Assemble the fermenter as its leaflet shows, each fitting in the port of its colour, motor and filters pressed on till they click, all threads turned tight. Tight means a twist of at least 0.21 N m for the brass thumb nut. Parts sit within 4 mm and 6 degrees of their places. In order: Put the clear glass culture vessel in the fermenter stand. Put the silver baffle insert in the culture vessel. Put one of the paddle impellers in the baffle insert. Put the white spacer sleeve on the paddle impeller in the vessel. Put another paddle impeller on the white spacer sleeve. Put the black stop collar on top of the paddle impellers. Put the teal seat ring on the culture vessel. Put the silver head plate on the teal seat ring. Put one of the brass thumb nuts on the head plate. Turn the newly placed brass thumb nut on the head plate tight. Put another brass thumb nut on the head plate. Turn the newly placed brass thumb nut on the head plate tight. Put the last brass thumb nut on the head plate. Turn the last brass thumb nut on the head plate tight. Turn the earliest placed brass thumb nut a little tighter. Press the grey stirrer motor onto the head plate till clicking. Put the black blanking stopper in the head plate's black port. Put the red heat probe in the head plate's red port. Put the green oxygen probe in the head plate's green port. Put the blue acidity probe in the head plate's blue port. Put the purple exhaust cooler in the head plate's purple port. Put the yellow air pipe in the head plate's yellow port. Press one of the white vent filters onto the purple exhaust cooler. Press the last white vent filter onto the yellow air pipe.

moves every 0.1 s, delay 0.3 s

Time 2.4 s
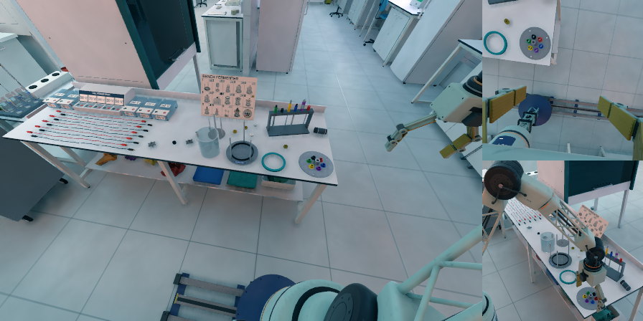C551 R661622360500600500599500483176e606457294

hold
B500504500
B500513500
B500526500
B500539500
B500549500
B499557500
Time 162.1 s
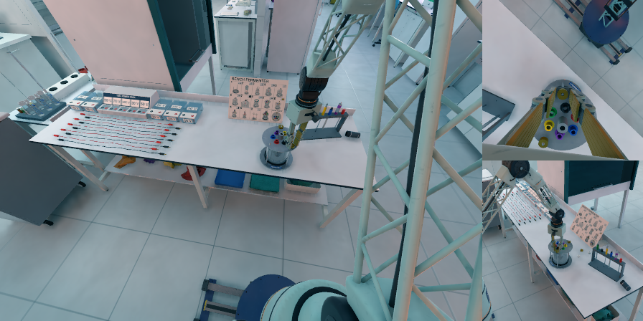C551 R568665414500600500414500450038e564483347

R500498500500459500500
R500499500500459500500
R500500500500459500500
R500500500500459500500
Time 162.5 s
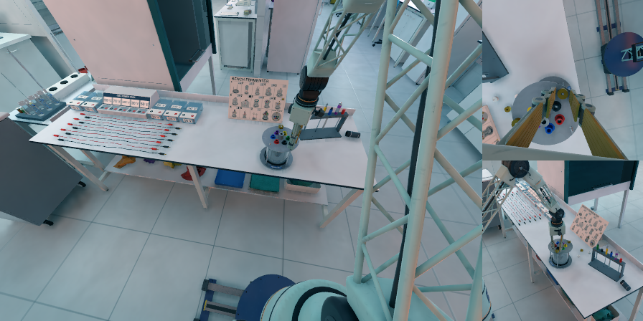C551 R568664414500600500458500409038e564482347

R500500500500459500500
R500500500500459500500
R500500500500459500500
R500500500500459500500
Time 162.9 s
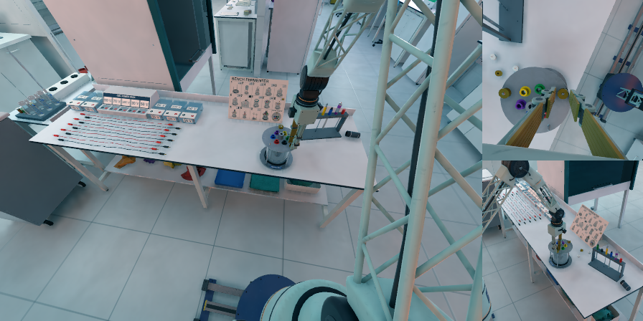C551 R568664414500600501516501401038e564482347

R500500500500460500500
R500500500500460500500
R500500500500459500500
R500500500500459500500
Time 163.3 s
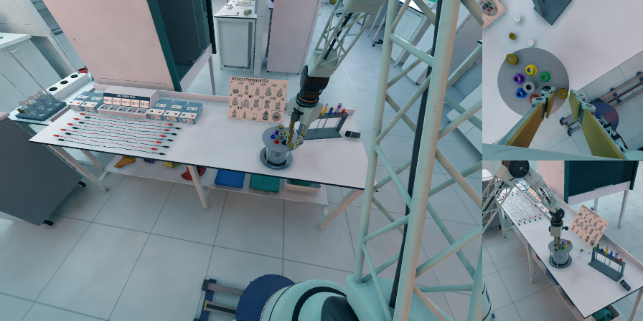C551 R568664414500600500569501428038e564482347

R500500500500459500500
R500500500500459500500
R500500500500458500500
R500500500500458500500
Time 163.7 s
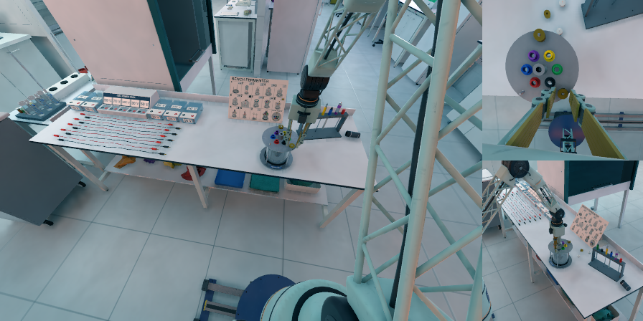C551 R568664414499600500598501479038e564482347

R500500500500457500500
R500500500500457500500
R500500500500457500500
R500500500500458500500
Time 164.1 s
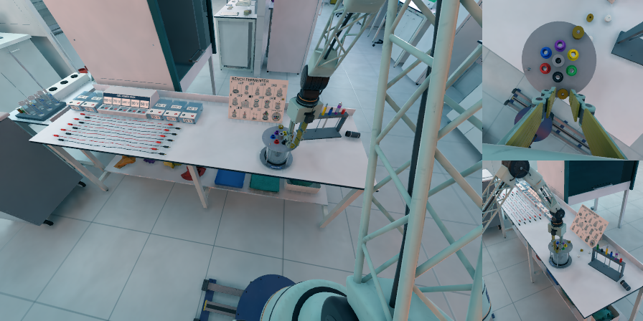C551 R568664414499600500592501539038e564483347

R500500500500458500500
R500500500500457500500
R500500500500457500500
R500500499500458500500
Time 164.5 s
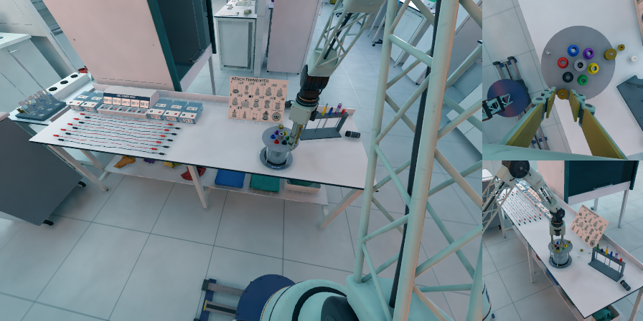C551 R568664414499600499551501586038e564483347

R500501500500458500500
R500502500500458500500
R500502500500457500500
R500502500500457500500
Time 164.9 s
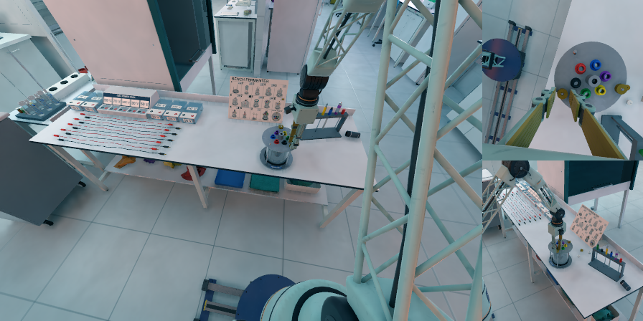C551 R568664414500600499491501600038e564483347

R500502500500457500500
R500502500500458500500
R500502500500459500473
R501501500500482500500
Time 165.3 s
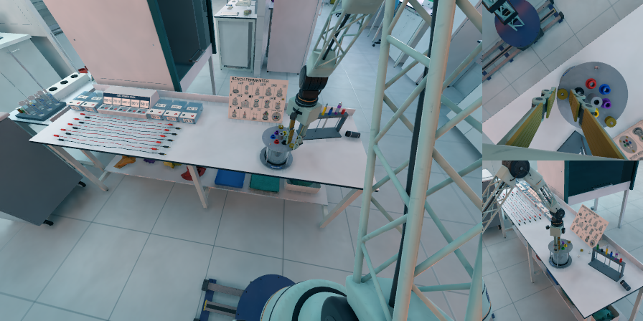C551 R568664414500600499434501575038e564483348

R501500500500516500500
R500500500501538500500
R500501500500543500500
R500500500500542500500
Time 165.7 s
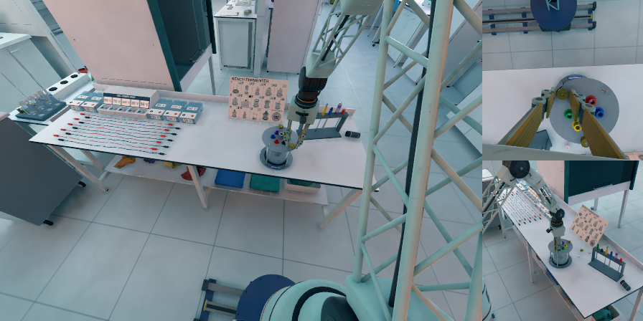C551 R568665414501600499406501535038e563483348

R500500500500542500500
R500500500500543500500
R500500500500543500500
R500500500500542500500
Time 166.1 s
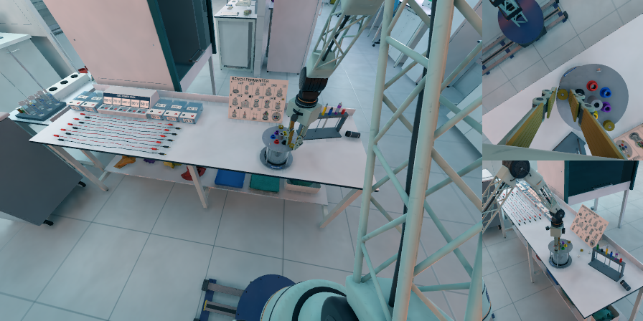C551 R568665414500600499441501581030e564484348

R499500500500542500500
R499500500500543500500
R499500500500543500500
R500500500500543500500
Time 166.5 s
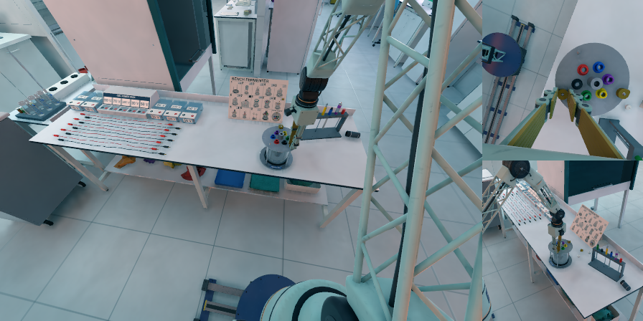C551 R568665414500600500499500600027e564483348

R500500500500543500500
R500500501500543500500
R499500501500542500500
R499500501501542500500
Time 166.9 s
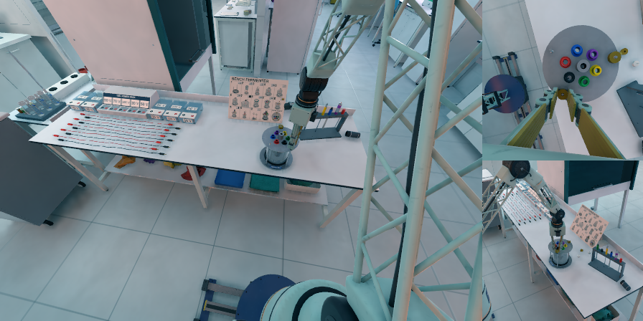C551 R568665414500600500558500582027e564483348

R500500501501542500500
R500500501500542500500
R500500501500542500500
R500500501500541500500
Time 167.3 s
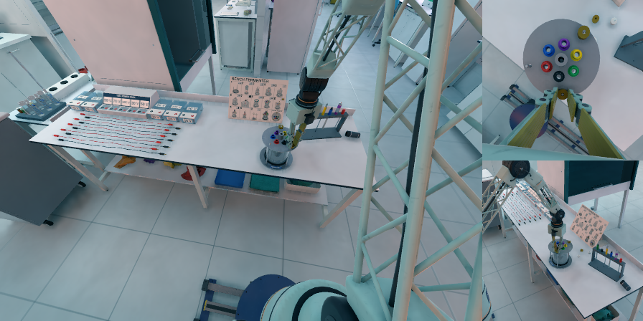C551 R568665414500600500595500533027e564483348

R500500501501541500500
R500500501501541500500
R500500501501541500500
R500500501500541500500
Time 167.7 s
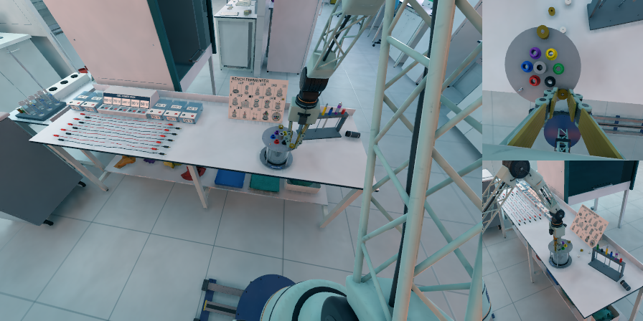C551 R568665414500600500596500472027e564483348

R500500501500541500500
R500500501500541500500
R500500501500541500500
R500500501501541500500
